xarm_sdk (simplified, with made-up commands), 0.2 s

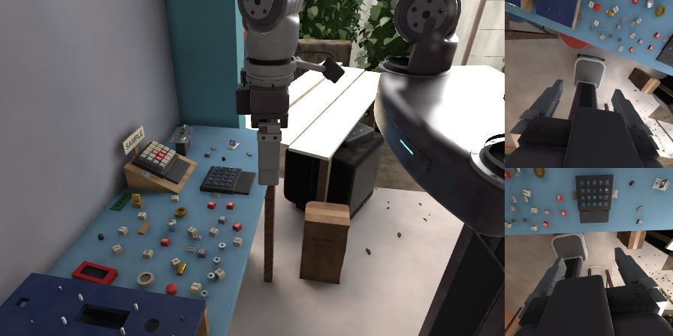R 367 -306 239, 0 0 -100, 0 -100 0, 94. L 347 48 316, 0 0 -100, 0 -100 0, 94. Base. Camera 352 509 585, 4 -85 -53, -100 -4 -1
right.set_servo_cartesian([366.9, -305.6, 238.6, -179.9, 0.1, 0.0])
right.set_gripper_position(850)
left.set_servo_cartesian([347.2, 48.3, 315.8, -179.9, 0.1, 0.0])
left.set_gripper_position(850)
base.move(0.0, 0.0, 0.0)

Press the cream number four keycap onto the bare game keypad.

right.set_servo_cartesian([366.8, -305.4, 238.6, -180.0, 0.1, 0.0])
left.set_servo_cartesian([347.0, 48.5, 315.8, -180.0, 0.1, 0.0])
base.move(-2.4, -4.2, 2.6)
